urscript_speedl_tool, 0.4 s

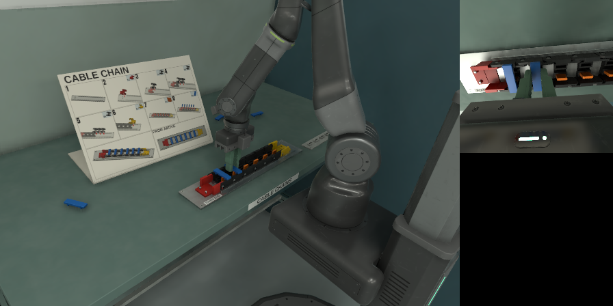R 49 551 844, 0 100 0, 69 0 72, 15. Base. Camera 593, 4 52 86, 100 -8 0

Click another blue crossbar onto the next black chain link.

speedl(in_tool([0.000, -0.002, -0.014, 0.00, 0.00, 0.00]), a=5)
rq_move(185)
set_base([0.000, 0.000, 0.000])
